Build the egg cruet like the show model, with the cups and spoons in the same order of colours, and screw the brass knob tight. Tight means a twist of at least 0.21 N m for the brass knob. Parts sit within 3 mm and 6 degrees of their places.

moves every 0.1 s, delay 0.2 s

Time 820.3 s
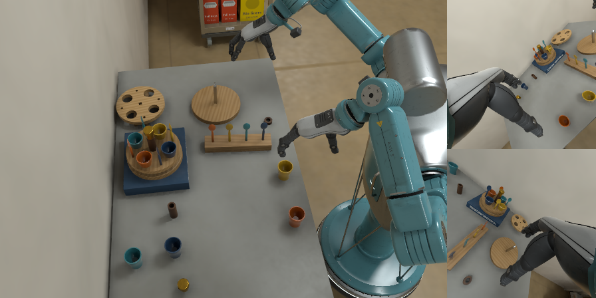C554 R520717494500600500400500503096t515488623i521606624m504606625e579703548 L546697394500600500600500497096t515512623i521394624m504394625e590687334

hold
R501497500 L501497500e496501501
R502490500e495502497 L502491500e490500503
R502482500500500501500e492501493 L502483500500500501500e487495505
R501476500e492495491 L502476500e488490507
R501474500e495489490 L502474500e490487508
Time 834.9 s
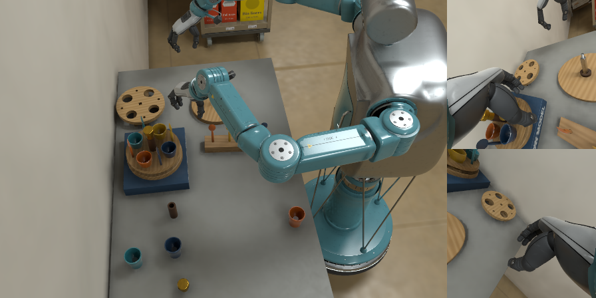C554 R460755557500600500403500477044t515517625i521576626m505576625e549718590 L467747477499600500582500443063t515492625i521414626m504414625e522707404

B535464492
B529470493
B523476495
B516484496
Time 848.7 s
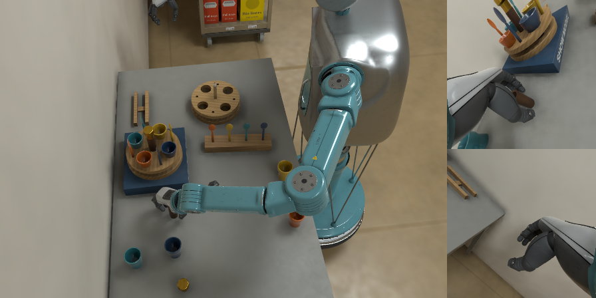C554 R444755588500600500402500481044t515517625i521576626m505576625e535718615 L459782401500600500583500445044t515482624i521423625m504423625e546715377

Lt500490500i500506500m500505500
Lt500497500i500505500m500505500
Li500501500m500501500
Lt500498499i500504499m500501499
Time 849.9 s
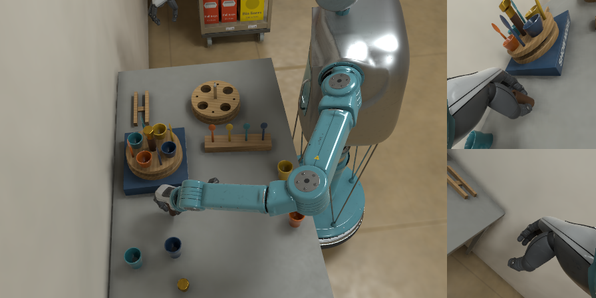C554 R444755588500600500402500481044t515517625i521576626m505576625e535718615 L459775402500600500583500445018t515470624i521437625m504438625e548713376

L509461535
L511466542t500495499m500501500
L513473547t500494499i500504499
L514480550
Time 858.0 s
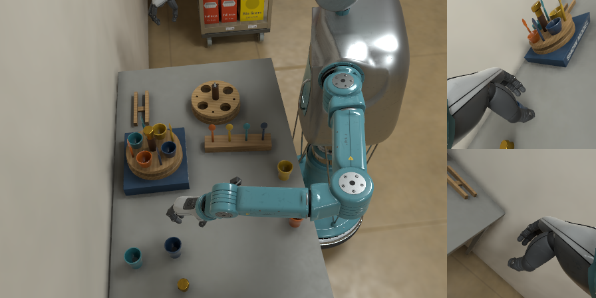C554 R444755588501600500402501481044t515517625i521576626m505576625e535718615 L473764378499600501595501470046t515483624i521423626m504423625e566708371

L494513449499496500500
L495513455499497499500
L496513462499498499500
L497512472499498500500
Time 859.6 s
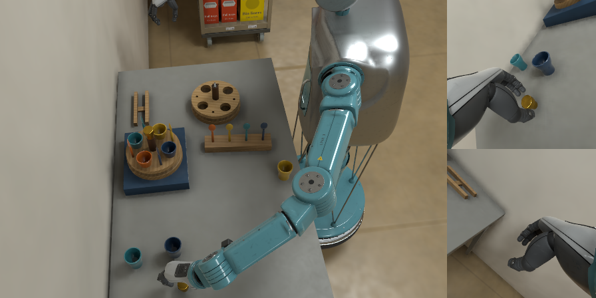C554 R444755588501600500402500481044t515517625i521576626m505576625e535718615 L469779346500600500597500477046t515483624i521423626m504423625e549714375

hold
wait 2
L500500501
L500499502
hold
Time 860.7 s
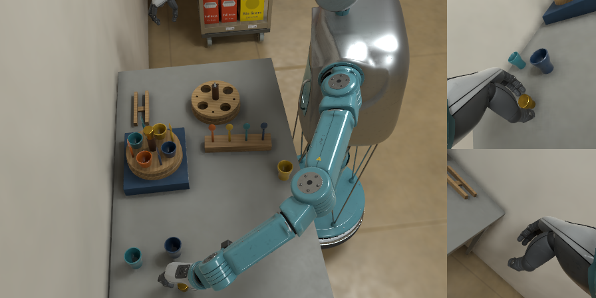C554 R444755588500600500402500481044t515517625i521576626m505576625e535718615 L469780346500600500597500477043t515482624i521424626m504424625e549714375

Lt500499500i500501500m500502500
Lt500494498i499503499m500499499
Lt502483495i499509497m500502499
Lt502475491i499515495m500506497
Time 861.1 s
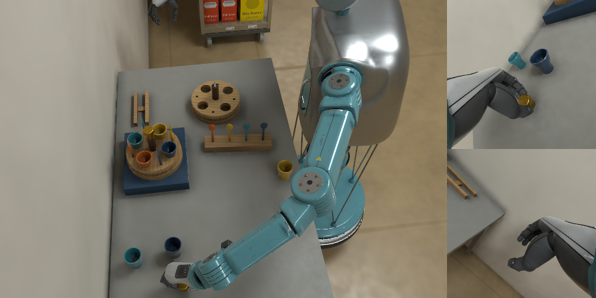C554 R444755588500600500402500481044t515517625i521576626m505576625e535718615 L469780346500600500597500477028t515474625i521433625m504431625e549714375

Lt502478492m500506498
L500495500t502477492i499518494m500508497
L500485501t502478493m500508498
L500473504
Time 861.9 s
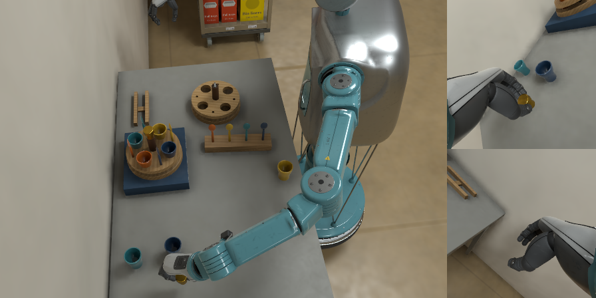C554 R444755588501600500402500481044t515517625i521576626m505576625e535718615 L470767351500600500597500477023t515471624i521434625m503433625e556710373

L505471548
L506477551
Re501500500 L506481553501501500500e513501498
L506484555
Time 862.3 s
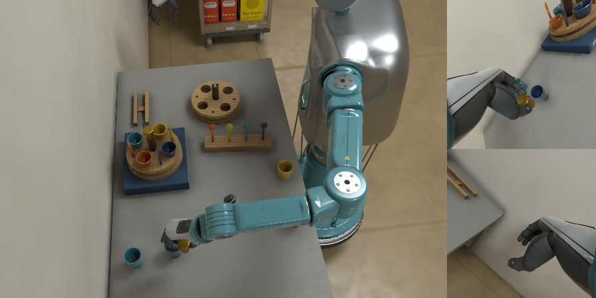C554 R444755588501600500402501481044t515517625i521576626m505576625e535718615 L472754369500600499597500477023t515471624i521434625m503433625e566707371

L506486556
L507490556
L507492556
L506494556
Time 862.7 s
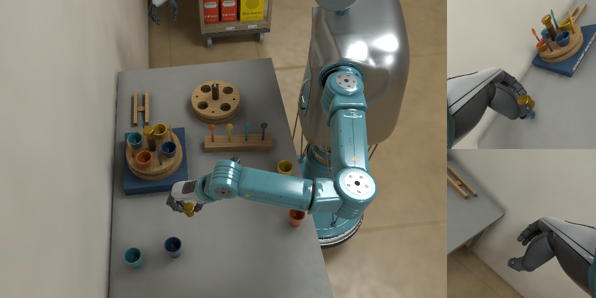C554 R444755588501600500402501481044t515517625i521576626m505576625e535718615 L475749392500600499597500477023t515471624i521434625m503433625e568707371

L506495556
L506496556
L507496556
L507497556
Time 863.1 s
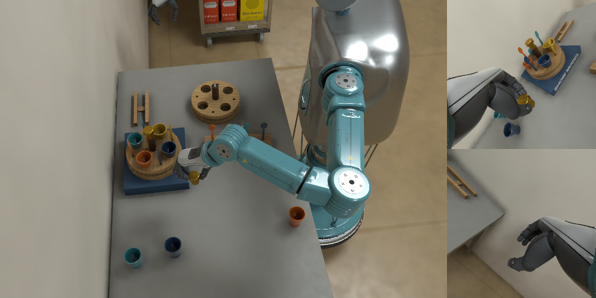C554 R444755588501600500402501481044t515517625i521576626m505576625e535718615 L478746416500600500597500477023t515471624i521434625m503433625e563707372

L506498556
L506498557e460498513
L507498557e457495517
L507498556e454493523
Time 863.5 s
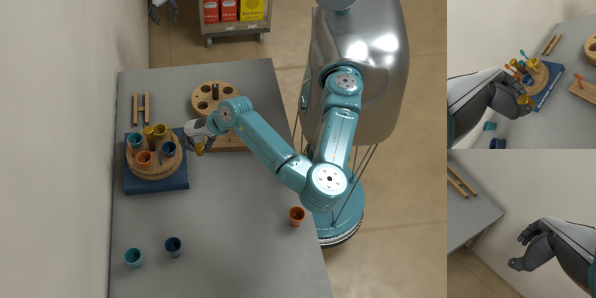C554 R444755588501600500402501481044t515517625i521576626m505576625e535718615 L481746439500600500597500477023t515471624i521434625m503433625e549707375

L506499556
L506500556
L506500556
L507500556e455494543
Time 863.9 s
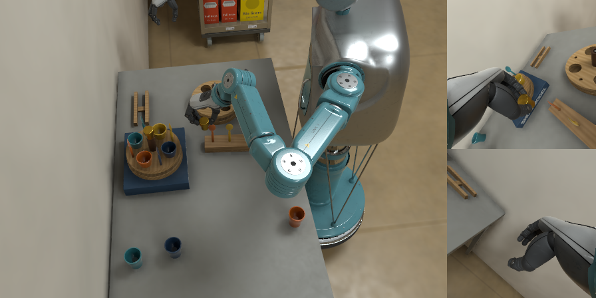C554 R444755588501600500402501481044t515517625i521576626m505576625e535718614 L484745463500600500597500477023t515471624i521434625m503433625e529705387

L507500556e458493549
L506500556e462495553
L506502556e467497556
L506503552e474498553
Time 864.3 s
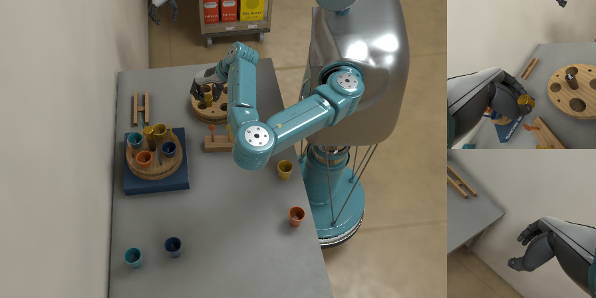C554 R444755588501600500402501481044t515517625i521576626m505576625e535718615 L487745486500600500597500477023t515471624i521434625m503433625e511703407

L506503546t501478492m501507497e481499547
L505505536e488499538
L503507526e493501527
L502507515e496504516
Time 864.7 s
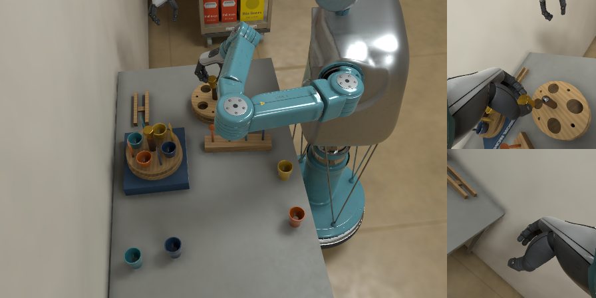C554 R444754588500600500402500481044t515517625i521576626m505576625e535718615 L490747506500600500597500477023t515471624i521434625m504433624e503702427

L501504506
L500501501
hold
hold
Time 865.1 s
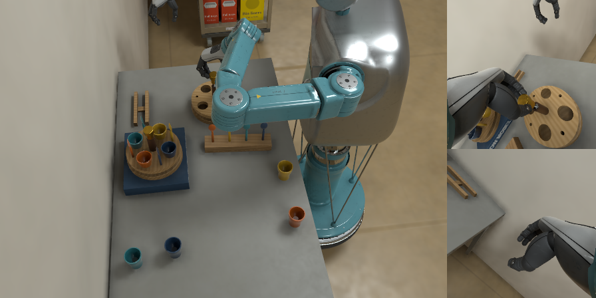C554 R443755588501600500402501481044t515517625i521576626m505576625e535718615 L490749510500600500597500477023t514471624i521434625m504433624e502703431

L500500500
L501502501
L501504501
L500505500
L500505500
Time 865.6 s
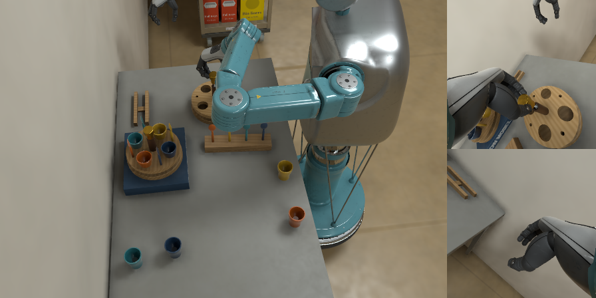C554 R444755588500600500402500481044t515517625i521576626m505576625e535718615 L490750510500600500597500477023t514471624i521434625m504433624e502703431

L500506500
L500506500
L500506500
hold
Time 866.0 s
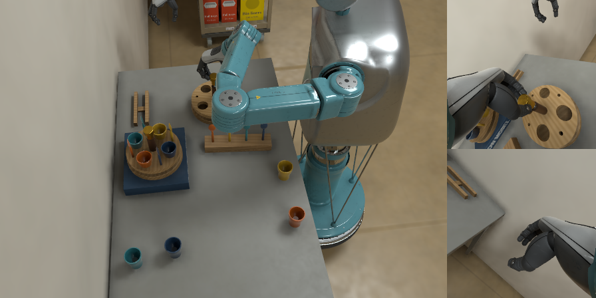C554 R444755588500600500402500481044t515517625i521576626m505576625e535718615 L490752510500600500597500477023t514471624i521434625m504433624e502705431

hold
hold
L499501499500508500500
L499502499500518500500
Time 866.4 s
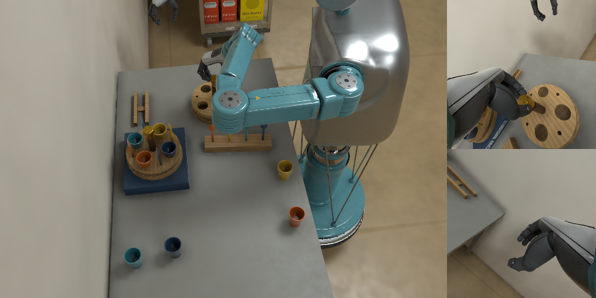C554 R444755588500600500402500481044t515517625i521576626m505576625e535718615 L490753510500600500597500477023t514472624i521434625m504434624e502706431

L500502499500532500500
L500502499500543499500e511502466
L500502499500550499500
L500502499500551500500
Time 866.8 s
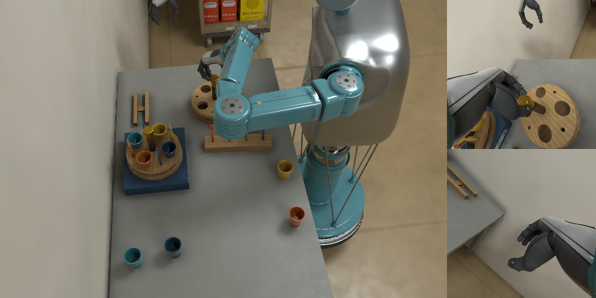C554 R444754588500600500402500481044t515517625i521576626m505576625e535718615 L491754510500600500585500447023t515472624i521435625m504434624e504706421

L500502499500549500500
L499502499500548500500
L499502499500548499500
L499502500500548499500
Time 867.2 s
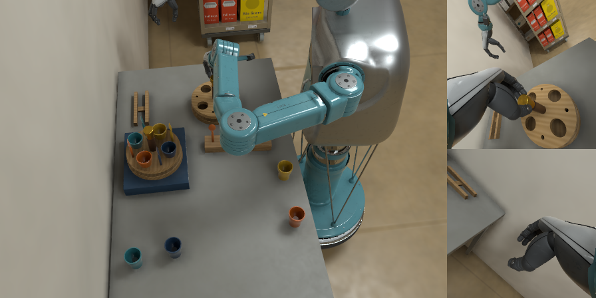C554 R444755588500600500402500481044t515517625i521576626m505576625e535718615 L491754510500600499530499404023t515472624i521435625m504434624e507708415

L499502500500549500500
L499502500501551500500
L499502500500552500500e489507540
L499502500500552499500
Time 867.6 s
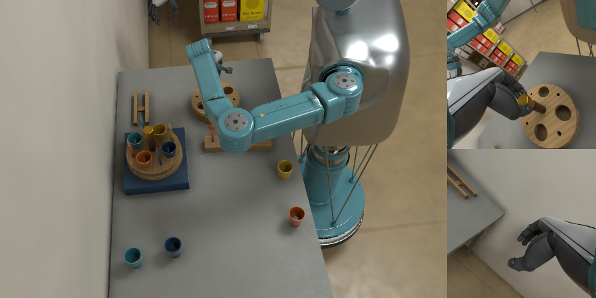C554 R444754588500600500402500481044t515517625i521576626m505576625e535718615 L491754509499600500462499408023t515472624i521435625m504434624e504713424

L499502501499551500500e492497549
L499502501500551500500
L500502501500552500500e497483550
L500502501499551500500e501474547
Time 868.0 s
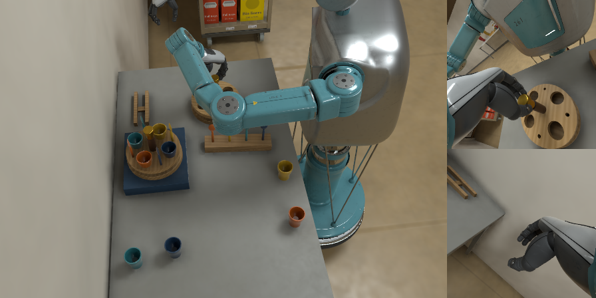C554 R444755588500600500402500481044t515517625i521576626m505576625e535718615 L490754509500600500410500457023t515472624i521435625m504434624e501713443

L500501501499537500500t501476492i500515495e502478535
L500501501500517500500
L500501501500505500500
hold
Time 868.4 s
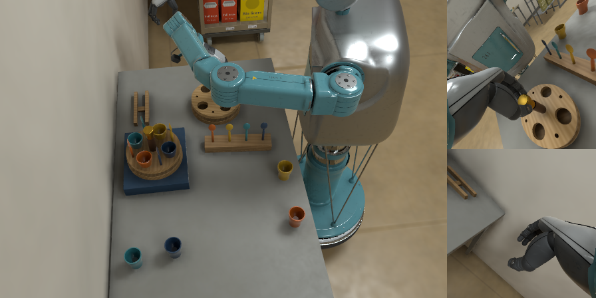C554 R444755588500600500402500481044t515517625i521576626m505576625e535718615 L490754509500600500401500515023t515472624i521435625m504434624e501705457

hold
L501501502t500484496i499510497m500504499
L501500502500499500500t500496500i500502500m500501500
L501500502500497500500t500501500i500499500m500499500
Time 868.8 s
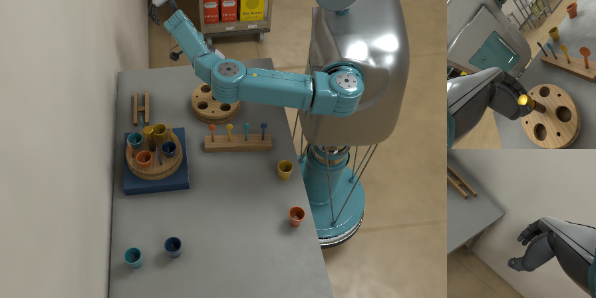C554 R444755588500600500402500481044t515517625i521576626m505576625e535718615 L490754509500600500401500517023t515472624i522435625m504434624e501705457

L501500502500491500500t500501500i500499500m500498500
L501501502501474500500t500501500i500498500m500498500
L500501501501457500500t500502500i500498500m500497500e498501460
L500500499500447500500t500503499i500496500m500497500
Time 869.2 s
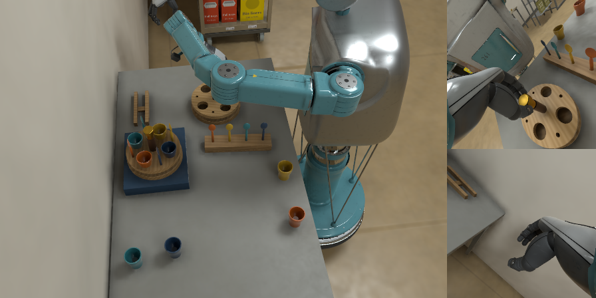C554 R444755588500600500402500481044t515517625i521576626m505576625e535718615 L490754510500600500400500499028t515475624i522432625m504432624e501706453

L500499499500445500500t500503499i500497500m500499500
L500500500501445499500t500503500m500499500e508496446
L500500500501445499500m500499501
L500499500501446500500i499499500m500498501
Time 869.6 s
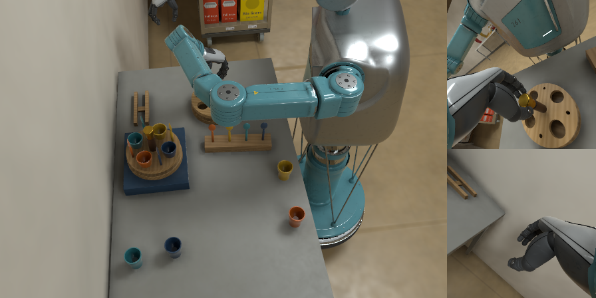C554 R444755588500600500402500481044t515517625i521576626m505576625e535718615 L490754510499600499429499430034t515478624i522429625m504430624e502705432

L500499500501447500500e514476465
L500500500501453500500e513467477
L501499500501459500500m500499500
L501500500501463500500
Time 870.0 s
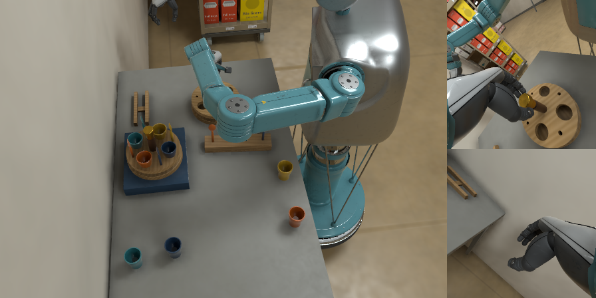C554 R444755588500600500402500481044t515517625i521576626m505576625e535718615 L490754510500600499495499400037t515479624i521428625m504428625e507696418

L500500500501464500500e508466505
L501500500500465500500
L501499500500464499500
L500500500500458500500e496492518
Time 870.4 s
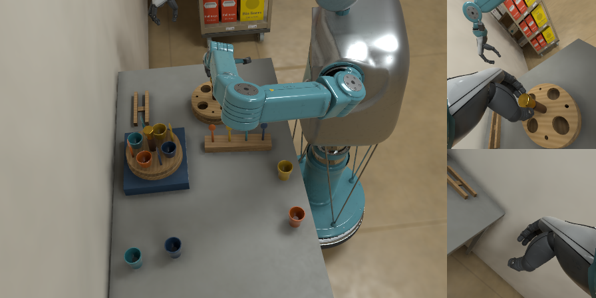C554 R444754588500600500402500481044t515517625i521576626m505576625e535718615 L490754510500600499546500411037t515480624i521428625m504427625e510683419

L498500500500452500500e494491530
L499499501501448501500
L499500501500445501500e493491549
L500500500500444500500
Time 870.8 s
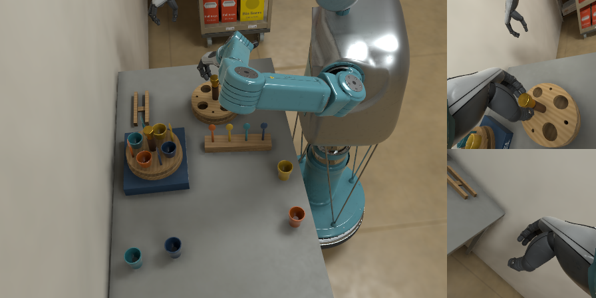C554 R444755588501600500402501481044t515517625i521576626m505576625e535718615 L490754509500600500590500457037t515480624i521428625m504427625e508679430

L500500500499444500500
L500500500499445500500e499502551
L501500500499446500500
L501500500499460500500
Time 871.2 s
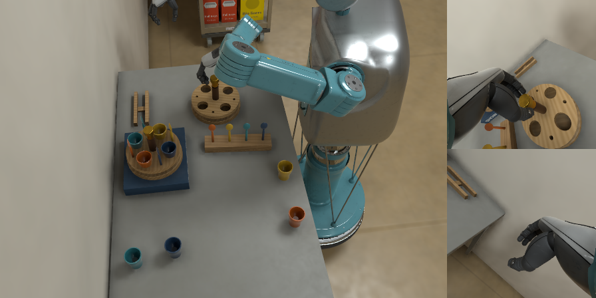C554 R444755588501600500402501481044t515517625i521576626m505576625e535718615 L490754509500600500594500535037t515480624i521428625m504427625e506678450

hold
L501501500500496500500
hold
hold
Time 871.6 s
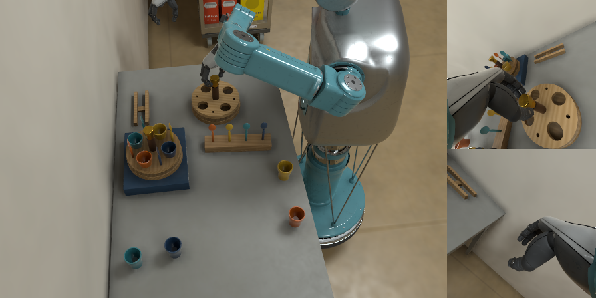C554 R444755588501600500402501481044t515517625i521576626m505576625e535718615 L490754509500600500576500565037t515480624i521428625m504427625e507680458

Lt500496500i500503500m500503500
Lt500491500i500509500m500509500
Lt500498500i500501500m500501500
Lt500493498i500504499m500501499
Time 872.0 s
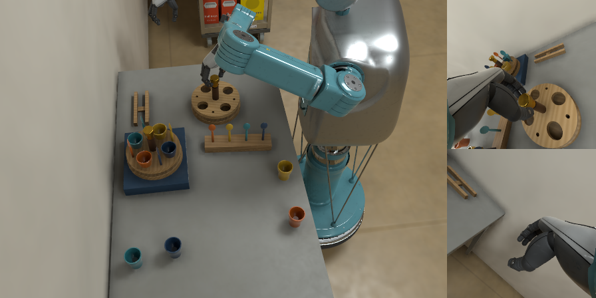C554 R444755588500600500402500481044t515517625i521576626m505576625e535718615 L490754510500600500576500565030t515476624i521431625m504431625e507680458

Lt501488497i500507498m500501499
Lt501485496i500509498m500504499
L499500500500502500500t501487497
L499501500500509500500t501487497i500510498m500503500
L499501500500520499500t501486497
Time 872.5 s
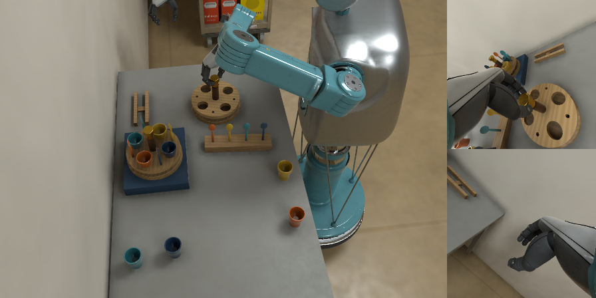C554 R444755588500600500402500481044t515517625i521576626m505576625e535718615 L490754510500600500576500565025t515472624i521432625m504433624e507680458

L499501499500535499500e500493473
L499502500500547500500
L500502500500553500500
L500502500500554500500e502503449
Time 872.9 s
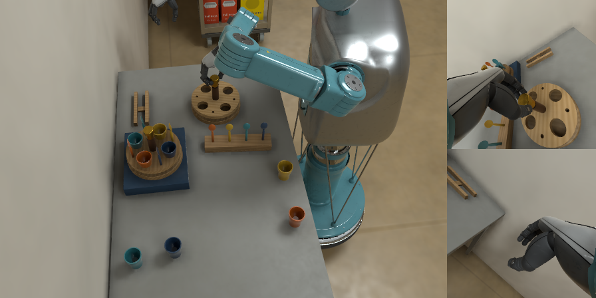C554 R444754588500600500402500481044t515517625i521576626m505576625e535718615 L490754510500600500594500533024t515473624i522433625m504434625e506678448

L500502500501554499500
L500502500501553499500e508506452
L500502500500550500500
L500502500500547500500e508501476
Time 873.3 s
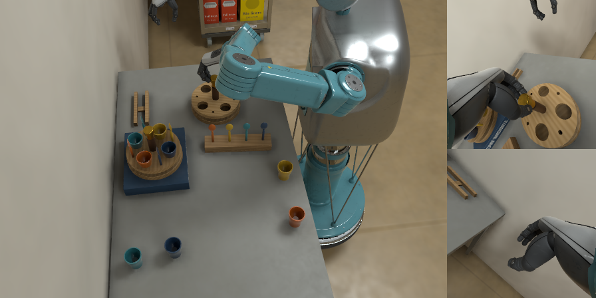C554 R444754588500600500402500481044t515517625i521576626m505576625e535718615 L490754510501600500591499458024t515473624i522433625m504434625e508680428

L500502500500542499500
L499502500501537499500
L499502501501533499500e499508494
L499502501501533500500
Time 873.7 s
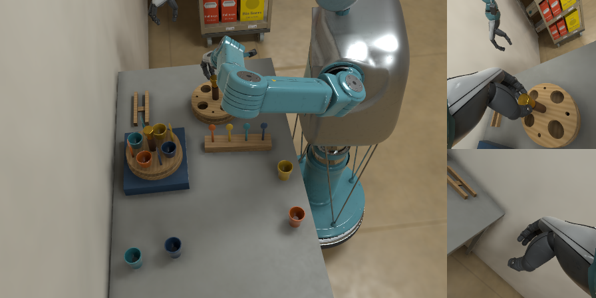C554 R444754588500600500402500481044t515517625i521576626m505576625e535718615 L490754509500600499548499412024t515472624i522433625m504434625e510681420

L499502501501535500500
L499502501500536499500
L499502501500540499500
L500502501500547500500e486529524
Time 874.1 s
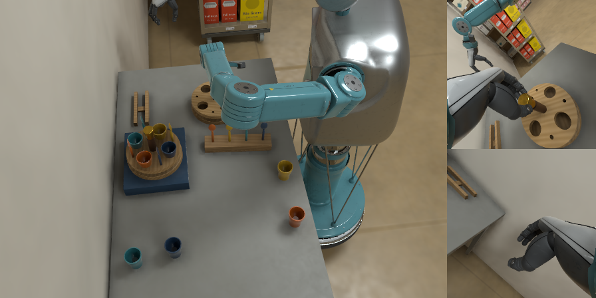C554 R444754588500600500402500481044t515517625i521576626m505576625e535718615 L490754509500600500501500400024t515473624i522433625m504434625e507692419

L500502501500552500500
L500502501500554499500e487517544
L500502501500554499500
L500502501500555499500t501486496i499510497m501503499e493508554
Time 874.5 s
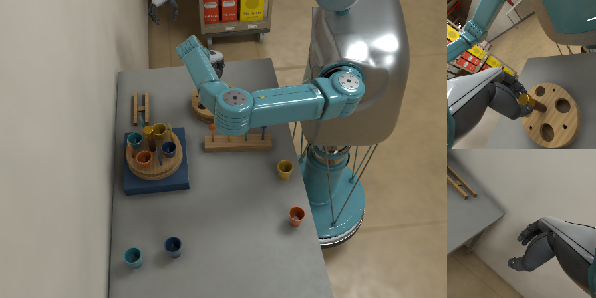C554 R444754588500600500402500481044t515517625i521576626m505576625e535718615 L490754509499600500438499421024t516472624i522433625m504434625e502701431

L501502501499555500500
L501502501499554500500e501500553
L501502501499543500500
L501502501499522499500
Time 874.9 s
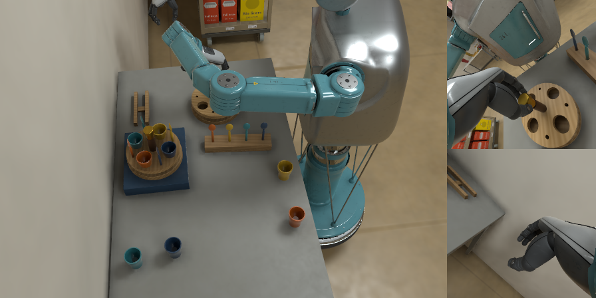C554 R444755588500600500402501481044t515517625i521576626m505576625e535718615 L490754509500600501401500487024t516472624i522433625m504434625e501703452

hold
L501502500500501500500
hold
hold
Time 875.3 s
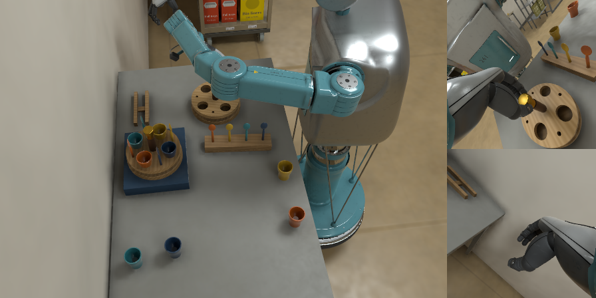C554 R444755588500600500402500481044t515517625i521576626m505576625e535718615 L490754510500600500401500516024t516472624i522433625m504434625e501703458

L501501500t500490497i499507498m500502499
L501500500499499500500t500496499i500502499m500501499
L501500501499497500500t500501500i500499500m500499500
L500500501500492499500t500501500i500499500m500498500
L500500500500474499500t500501500i500498500m500498500
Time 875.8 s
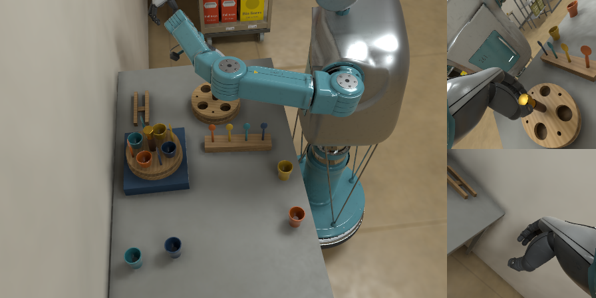C554 R444755588501600500402500481044t515517625i521576626m505576625e535718615 L490754510500600500401500515025t516473624i522432625m504434624e501703457

L500500500500456500500t500502500i500498500m500497500e498499459
L500500499500447500500t500504500i500496500m500496500
L501499499501445500500i500498500e504494444
L501499500501445500500
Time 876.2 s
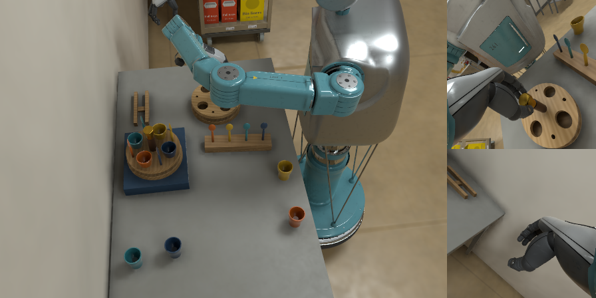C554 R444755588500600500402500481044t515517625i521576626m505576625e535718615 L490754510500600499404499472030t516476624i522430625m504431624e500703444

L500499500501445500500t499501500m500498501e511486452
L500500500501445500500i500499500
L500499500501447500500e515472468
L501499501502454499500e514463482
